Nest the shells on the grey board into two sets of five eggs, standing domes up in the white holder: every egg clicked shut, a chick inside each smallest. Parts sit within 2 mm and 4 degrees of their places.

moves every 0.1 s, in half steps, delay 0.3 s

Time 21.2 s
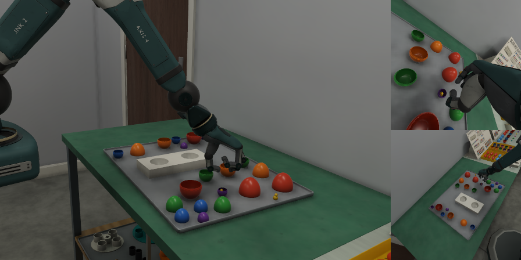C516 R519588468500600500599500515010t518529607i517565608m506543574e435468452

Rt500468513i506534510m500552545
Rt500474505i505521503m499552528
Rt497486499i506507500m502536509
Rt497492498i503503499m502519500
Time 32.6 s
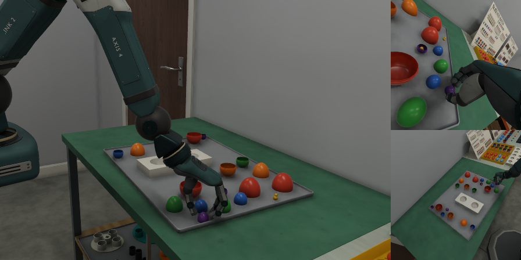C516 R505598437500600500600500492028t515525624i524568625m507568625e435468439

Rt500504500i500496500m500495500
hold
Ri500496500m500495500
Rt500503500i500496500m500495500
Rt500503500i500496500m500495500
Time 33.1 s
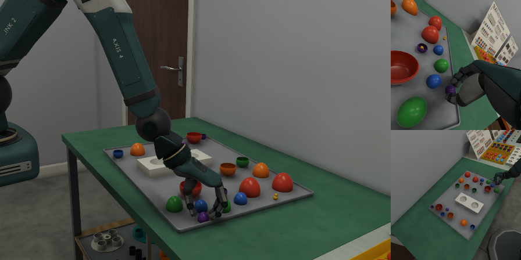C516 R505599437500600500600500492021t515528624i524565625m507564625e435468439

Ri500496500m500495500
Rt500500501i500496500m499500500
Rt500498500i500496500m500501500
Ri500495500
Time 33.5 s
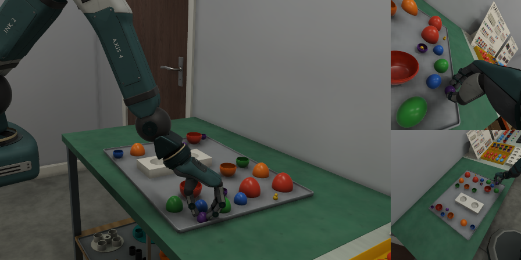C516 R505598437500600500600500492016t516530624i524561625m507560626e435468439

R500500500t500503500i499500500m500498500
Rt500505499
Rm500498499
R498500501t500504499i500499499m500498499
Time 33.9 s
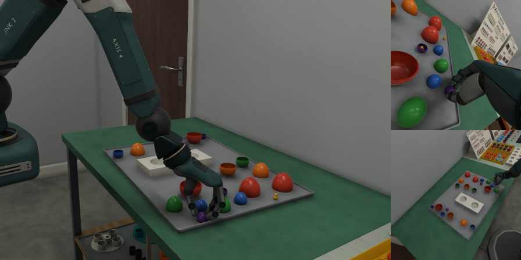C516 R505598437500600500600500492016t515528624i524558626m507561626e435468439

R496500505
R492500510500498500500
R489500516500496500500
R487500517500496500500
